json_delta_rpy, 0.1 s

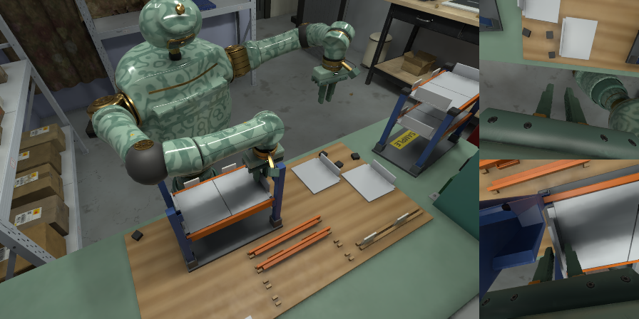R 430 18 200, -12 3 -99, -27 -96 1, 21. L 393 380 294, 0 0 -100, -37 -93 0, 21. Base. Camera 794 -364 813, -54 45 -71, 67 74 -5

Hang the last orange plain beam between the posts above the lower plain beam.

{"right": {"position": {"x": -0.4, "y": -4.1, "z": 12.9}, "rotation": {"roll": -0.1, "pitch": -0.6, "yaw": 1.5}}}
